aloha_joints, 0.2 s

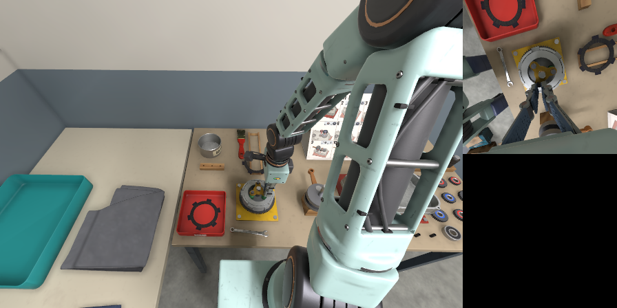R joints 12 23 16 137 -18 21 -71, 353 14 119, 0 0 -100, 100 0 0, 9. Torso joints 402. Base. Camera -4 137 753, 63 1 -77, 2 -100 0
[0.215, 0.408, 0.282, 2.396, -0.311, 0.366, -1.235, 0.07, 0.402, 0.000, 0.000, 0.000]

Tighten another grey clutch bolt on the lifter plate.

[0.103, 0.394, 0.163, 2.405, -0.177, 0.356, -0.875, 0.05, 0.402, 0.000, 0.000, 0.000]
